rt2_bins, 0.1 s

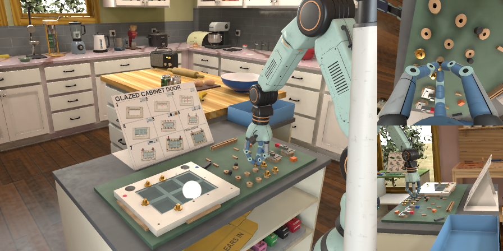R 397 -127 61, 1 1 -100, 99 -12 1, 7, tips 0 -11 146, 9 5 147, -11 6 146. Base. Camera -227 728 586, 71 -60 -35, -64 -77 0

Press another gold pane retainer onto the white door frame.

0 127 137 135 128 128 128 255 128 128 128 128 128 128 128 128 128 128 128 128
